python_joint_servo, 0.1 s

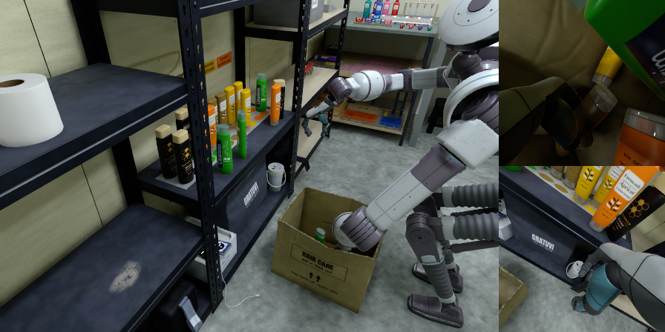R joints 92 56 -62 119 45 -79 59, 716 -224 577, -15 0 -99, 99 -1 -15, 50, tips 22 23 153, 30 93 155, 6 94 154. L joints 75 22 -105 74 34 -94 141, 422 172 64, -38 15 -92, -38 -93 0, 56, tips 22 -19 153, 29 -95 154, 6 -96 154. Torso joints 165. Base. Camera 350 1212 1339, 38 -74 -55, -89 -46 0
right.servo_j([1.608, 0.986, -1.076, 2.079, 0.782, -1.383, 1.022])
right.gripper.move(0.050)
right.move_thumb(0.022, 0.023, 0.153)
right.move_index(0.030, 0.093, 0.155)
right.move_middle(0.006, 0.094, 0.154)
left.servo_j([1.314, 0.379, -1.827, 1.298, 0.586, -1.634, 2.468])
left.gripper.move(0.056)
left.move_thumb(0.022, -0.019, 0.153)
left.move_index(0.029, -0.095, 0.154)
left.move_middle(0.006, -0.096, 0.154)
torso.move(0.165)
base.move(0.000, 0.000, 0.000)

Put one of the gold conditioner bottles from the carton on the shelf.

right.servo_j([1.608, 0.986, -1.076, 2.080, 0.781, -1.383, 1.022])
right.move_thumb(0.021, 0.023, 0.153)
left.servo_j([1.338, 0.401, -1.807, 1.345, 0.644, -1.666, 2.466])
left.gripper.move(0.041)
left.move_thumb(0.024, -0.055, 0.145)
left.move_index(0.029, -0.073, 0.150)
left.move_middle(0.006, -0.083, 0.152)
